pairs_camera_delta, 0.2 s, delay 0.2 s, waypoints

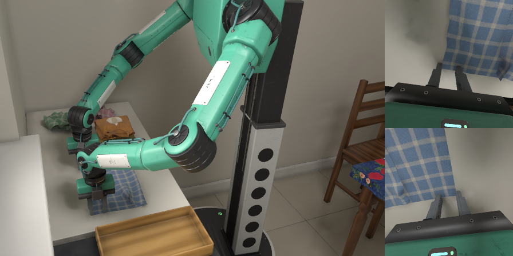R -407 142 1409, -6 87 49, -92 14 -37, 30. L -307 266 1206, -6 87 49, 94 -12 33, 30. Base. Camera 1633, 7 -87 -49

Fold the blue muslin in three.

R: position x=+0 y=+5 z=+3 | L: position x=+0 y=+4 z=+3 | base forward=+0 left=+0 turn_left=+0.0
